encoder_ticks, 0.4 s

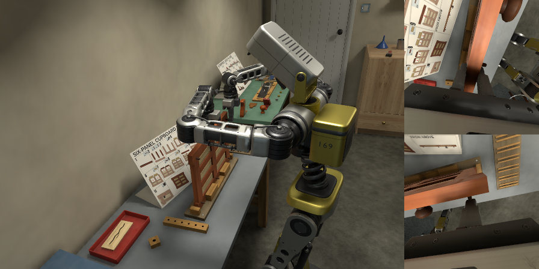R joints 105 40 -102 100 -79 86 -133, 451 -163 294, 0 0 -100, 20 -98 0, 0. L joints 95 20 -87 91 95 -94 -7, 449 42 302, 0 0 -100, -98 -21 0, 22. Torso joints 469. Base. Camera -253 991 947, 54 -69 -48, -81 -57 -9
3242,2503,887,3190,1144,3021,534,0,3127,2280,1054,3081,3125,979,1966,22,469,0,0,2048

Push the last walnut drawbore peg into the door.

3238,2493,888,3171,1144,3022,525,0,3127,2280,1054,3081,3125,979,1966,12,469,0,0,2048
